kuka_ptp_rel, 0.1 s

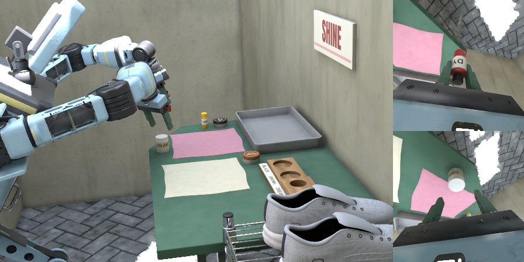R joints 135 -5 -94 73 -91 72 -141, 555 147 99, 27 23 -94, -65 76 0, 72. L joints 144 58 -104 94 91 -75 32, 611 361 124, 34 -3 -94, 8 100 0, 30. Torso joints 303. Base. Camera 374 -1661 694, 16 93 -33, 98 -19 -8

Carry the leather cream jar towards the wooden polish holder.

R: PTP_REL {A1 -0.65, A2 0.00, A3 -0.50, A4 0.20, A5 -0.58, A6 -0.60, A7 0.29}
L: GRIP(24.4)
